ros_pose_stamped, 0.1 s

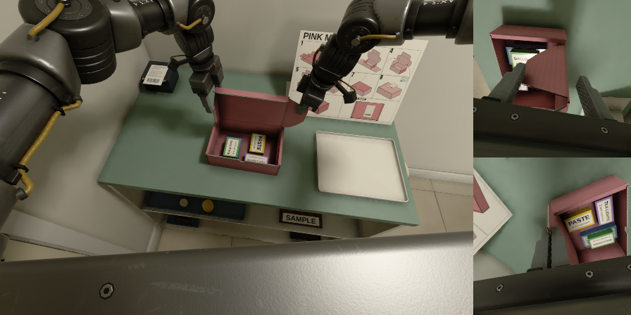R 576 -230 195, 13 15 -98, -90 43 -5, 2. L 629 33 199, -4 -15 -99, 92 -39 2, 74. Base. Camera 117 -4 729, 49 -3 -87, -6 -100 0
right_pose: {position: {x: 0.5764, y: -0.2300, z: 0.1950}, orientation: {x: -0.535, y: 0.839, z: 0.029, w: 0.093}}
right_gripper: {position: 0.0020}
left_pose: {position: {x: 0.6295, y: 0.0333, z: 0.1994}, orientation: {x: 0.832, y: 0.550, z: -0.057, w: 0.052}}
left_gripper: {position: 0.0735}
base: {forward: 0.0000, left: 0.0000, turn_left: 0.000}

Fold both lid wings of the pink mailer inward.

right_pose: {position: {x: 0.5762, y: -0.2298, z: 0.1955}, orientation: {x: -0.535, y: 0.839, z: 0.029, w: 0.094}}
right_gripper: {position: 0.0000}
left_pose: {position: {x: 0.6281, y: 0.0333, z: 0.1992}, orientation: {x: 0.833, y: 0.548, z: -0.057, w: 0.052}}
base: {forward: -0.0001, left: 0.0000, turn_left: 0.000}
